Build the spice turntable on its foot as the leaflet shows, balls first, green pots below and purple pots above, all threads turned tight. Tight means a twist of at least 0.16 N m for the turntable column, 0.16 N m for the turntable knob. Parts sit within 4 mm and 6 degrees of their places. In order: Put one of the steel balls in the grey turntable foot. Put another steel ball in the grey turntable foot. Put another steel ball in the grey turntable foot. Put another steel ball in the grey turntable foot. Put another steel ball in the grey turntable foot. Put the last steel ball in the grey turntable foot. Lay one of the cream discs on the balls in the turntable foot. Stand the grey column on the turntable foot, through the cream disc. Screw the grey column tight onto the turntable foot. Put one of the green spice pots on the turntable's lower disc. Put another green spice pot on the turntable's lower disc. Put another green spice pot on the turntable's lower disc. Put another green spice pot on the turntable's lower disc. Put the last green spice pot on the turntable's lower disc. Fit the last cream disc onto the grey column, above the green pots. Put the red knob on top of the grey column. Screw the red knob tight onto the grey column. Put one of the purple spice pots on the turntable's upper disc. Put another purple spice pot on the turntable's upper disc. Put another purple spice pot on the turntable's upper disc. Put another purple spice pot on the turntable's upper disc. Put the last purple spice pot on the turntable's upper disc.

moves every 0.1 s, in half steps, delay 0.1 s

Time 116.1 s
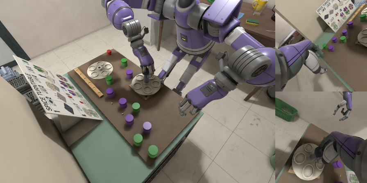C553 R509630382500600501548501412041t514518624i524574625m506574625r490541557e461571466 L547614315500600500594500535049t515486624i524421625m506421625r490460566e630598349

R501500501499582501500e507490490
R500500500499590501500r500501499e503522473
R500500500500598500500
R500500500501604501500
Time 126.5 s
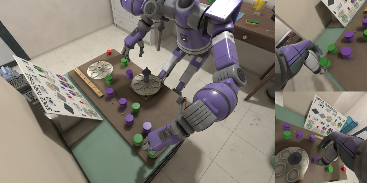C553 R491614395500600500409500460050t514514624i524579625m507579626r490540564e467557464 L514640290501600501595499530051t515486624i524420625m506420625r490460566e589608345

R413500564500462500500e464536641
R408500567501462501500e476546644
R408500567501462501500e491548636
R409500566500464500500e504548624
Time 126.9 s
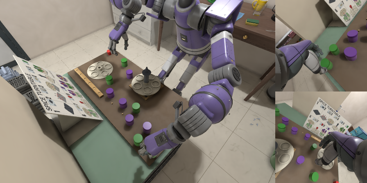C553 R472614409500600500423500436050t515514624i524579625m507579626r490541566e459564494 L512642288500600500595500530051t515486624i524420625m506420625r490460566e586607345

R413500564500466500500e512548610 L500500500
R412500565500466500500e519542597
R416500561500468500500
R423500554500474500500
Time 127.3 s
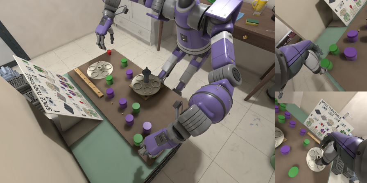C553 R454614422500600500442500418050t515514624i524579625m507579626r490541566e461574517 L512642288500600500595500530051t515486624i524420625m506420625r490460566e586607345

R437502545501480501500
R452500534500488503500
R466500525
R482500513500498500500
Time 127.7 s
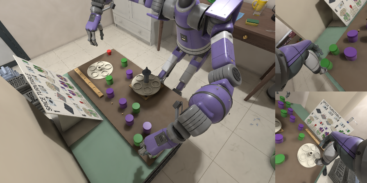C553 R439614432500600500455500411050t515514624i524579625m507579626r490541566e464579526 L512642288500600500595500530051t515486624i524420625m506420625r490460566e586607345

hold
hold
hold
hold
